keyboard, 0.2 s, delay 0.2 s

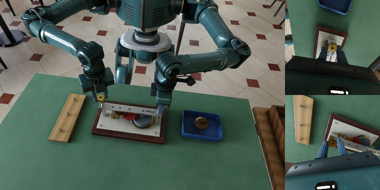R -144 586 459, -1 100 1, 91 0 41, 29. L 87 587 417, 0 100 0, -10 0 -99, 27. Base. Camera 1586, 2 78 63, 100 -3 0

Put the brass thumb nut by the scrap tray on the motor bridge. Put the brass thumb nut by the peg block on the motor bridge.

R> x29 L> x27
